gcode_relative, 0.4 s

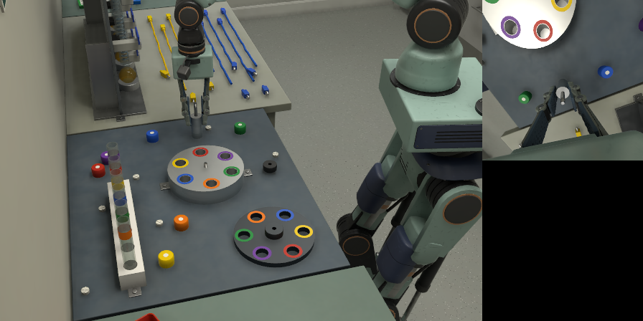R 544 -138 61, 0 0 -100, 100 6 0, 27. Camera 462 1125 853, -2 -80 -59, -100 3 -1

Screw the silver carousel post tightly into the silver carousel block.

G91 G1 X-2.7 Y17.3 Z27.7 A0.0 B0.0 C11.3 S0.0
